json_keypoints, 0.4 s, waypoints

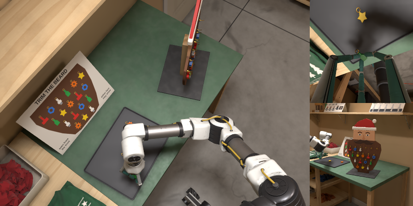R 425 64 66, -12 18 -98, -73 -68 -3, 14, tips 0 -10 198, 16 8 200, -10 6 198. Base. Camera 195 87 1415, 31 -23 -93, -66 -75 -3
{"arm": {"points": [439.2, 42.9, 182.9, 437.2, 75.7, 66.3, 412.6, 53.0, 65.2], "thumb": [0.0, -10.4, 197.7], "index": [15.9, 7.8, 199.7], "middle": [-9.8, 5.8, 197.6]}, "base": [0.0, 0.0, 0.000]}

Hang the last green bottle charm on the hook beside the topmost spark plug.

{"arm": {"points": [431.3, -171.7, 209.2, 431.7, -90.4, 120.3, 415.5, -100.1, 113.7], "thumb": [1.0, -6.4, 196.8], "index": [1.2, -1.6, 193.7], "middle": [-4.7, 8.3, 196.5]}}
